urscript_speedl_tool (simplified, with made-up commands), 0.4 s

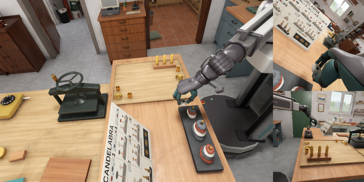R 173 568 454, 0 100 0, -100 0 4, 26, tips 15 27 121, 23 69 123, 6 67 122, -8 28 65, -17 31 56. Base. Camera 1532, -7 72 69, 100 9 0

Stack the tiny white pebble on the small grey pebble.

speedl(in_tool([0.174, -0.127, -0.022, -0.01, -0.01, -0.66]), a=5)
rq_move(226)
set_thumb([0.000, 0.000, 0.000])
set_index([0.000, 0.000, 0.000])
set_middle([0.000, 0.000, 0.000])
set_ring([0.000, 0.000, 0.000])
set_little([0.000, 0.000, 0.000])
set_base([0.000, 0.000, 0.000])
